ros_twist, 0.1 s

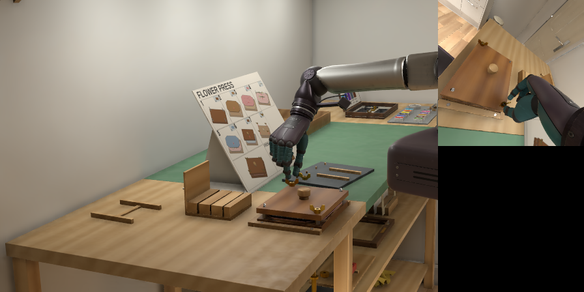R 577 -101 75, 5 0 -100, -11 99 0, 7, tips 15 31 125, 15 62 126, 6 44 74, -9 40 66, -21 39 59. Base. Camera -477 1111 505, 72 -66 -22, -68 -73 -4

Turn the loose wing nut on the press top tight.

twist: {linear: {x: 0.010, y: -0.008, z: -0.107}, angular: {x: 0.03, y: 0.30, z: -1.67}}
gripper: {position: 0.005}
thumb: {thumb_x: 0.001, thumb_y: 0.019, thumb_z: 0.000}
index: {index_x: 0.007, index_y: -0.017, index_z: 0.001}
middle: {middle_x: 0.000, middle_y: 0.000, middle_z: 0.000}
ring: {ring_x: 0.000, ring_y: 0.000, ring_z: 0.000}
little: {little_x: 0.000, little_y: 0.000, little_z: 0.000}
cmd_vel: {linear: {x: 0.000, y: 0.000}, angular: {z: 0.00}}
